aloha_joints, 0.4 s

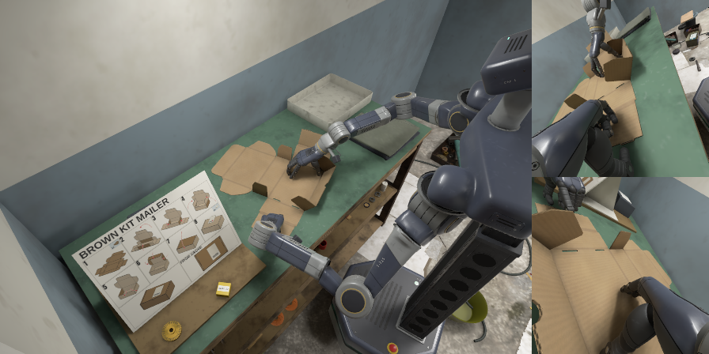R joints 31 63 -95 83 50 -46 23, 541 -28 844, 2 1 -100, 78 62 2, 96, tips 15 -13 122, 21 103 125, 3 109 123, -12 108 121, -28 106 101. L joints 65 49 -72 71 86 -78 -77, 486 277 829, 3 -9 -100, -31 94 -9, 29, tips 16 -16 107, 16 -77 107, 6 -43 75, -10 -40 66, -21 -39 60. Torso joints 594. Base. Camera 159 822 1840, 38 -56 -74, -83 -55 -1
[1.128, 0.849, -1.262, 1.238, 1.509, -1.361, -1.336, 0.30, 0.016, -0.016, 0.107, 0.016, -0.077, 0.107, 0.006, -0.043, 0.075, -0.010, -0.040, 0.066, -0.021, -0.039, 0.060, 0.549, 1.105, -1.664, 1.450, 0.867, -0.803, 0.397, 1.00, 0.015, -0.013, 0.122, 0.021, 0.103, 0.125, 0.003, 0.109, 0.123, -0.012, 0.108, 0.121, -0.028, 0.106, 0.101, 0.594, 0.000, 0.000, 0.000]

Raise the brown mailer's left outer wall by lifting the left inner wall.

[1.105, 0.834, -1.266, 1.246, 1.491, -1.339, -1.311, 0.30, 0.016, -0.016, 0.107, 0.016, -0.078, 0.107, 0.006, -0.043, 0.075, -0.010, -0.040, 0.066, -0.021, -0.039, 0.059, 0.539, 1.099, -1.672, 1.427, 0.883, -0.802, 0.383, 1.00, 0.015, -0.014, 0.122, 0.021, 0.107, 0.123, 0.004, 0.108, 0.124, -0.012, 0.108, 0.121, -0.028, 0.106, 0.101, 0.593, 0.000, 0.000, 0.000]
